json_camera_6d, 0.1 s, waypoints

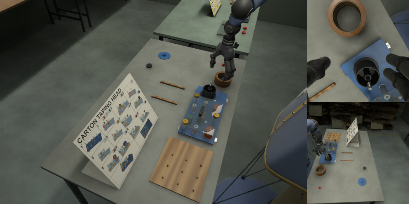R 372 -175 1209, -2 69 72, 45 65 -62, 104, tips 0 -64 177, 15 62 178, -15 62 178. Base. Camera 903, 0 -69 -73
{"arm": {"position": [0.372, -0.175, 1.209], "rotation": [0.894, -0.313, 0.320, 0.447, 0.649, -0.615], "gripper": 0.104, "thumb": [0.000, -0.064, 0.177], "index": [0.015, 0.062, 0.178], "middle": [-0.015, 0.062, 0.178]}, "base": [0.000, 0.000, 0.000]}

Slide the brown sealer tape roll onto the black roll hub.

{"arm": {"position": [0.405, -0.196, 1.244], "rotation": [0.895, -0.319, 0.312, 0.446, 0.644, -0.621], "gripper": 0.105, "thumb": [0.000, -0.064, 0.177], "index": [0.015, 0.063, 0.178], "middle": [-0.015, 0.063, 0.178]}, "base": [0.000, 0.001, 0.000]}
